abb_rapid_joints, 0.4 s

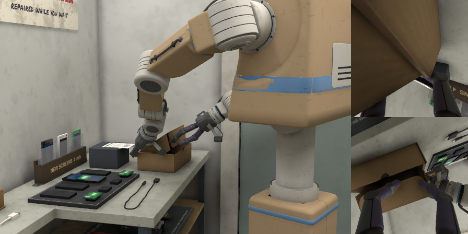R joints 33 32 -64 108 -10 -50 -6, 473 -83 102, 70 40 -59, -22 91 36, 41, tips 0 -28 146, 0 30 147. L joints 72 -4 -123 47 -5 -19 58, 607 -21 59, 70 -41 -58, 11 87 -47, 15, tips 0 16 146, 0 -15 147. Torso joints 611. Base. Camera -476 1052 398, 64 -75 -14, -76 -65 0
T_ROB_R: MoveAbsJ [33.1,31.7,-64.0,107.8,-9.6,-49.9,-6.2], vmax, fine, tool0;
T_ROB_R: g_MoveTo 41.5;
T_ROB_R: Set_thumb [0.0,-28.5,145.9];
T_ROB_R: Set_index [0.0,29.6,146.6];
T_ROB_L: MoveAbsJ [71.5,-4.4,-123.3,46.9,-5.1,-19.2,58.4], vmax, fine, tool0;
T_ROB_L: g_MoveTo 14.5;
T_ROB_L: Set_thumb [0.0,15.6,145.9];
T_ROB_L: Set_index [0.0,-15.5,146.5];
Set_torso [611.2];
Set_base [0.0,0.0,0.0];

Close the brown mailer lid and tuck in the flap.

T_ROB_R: MoveAbsJ [37.9,30.3,-66.9,108.2,-13.4,-56.9,-13.6], vmax, fine, tool0;
T_ROB_R: g_MoveTo 39.5;
T_ROB_R: Set_thumb [0.0,-28.9,145.9];
T_ROB_R: Set_index [0.0,27.2,146.7];
T_ROB_L: MoveAbsJ [71.5,-4.5,-123.4,47.2,-5.2,-19.2,58.4], vmax, fine, tool0;
T_ROB_L: g_MoveTo 17.1;
T_ROB_L: Set_index [0.0,-18.1,147.1];
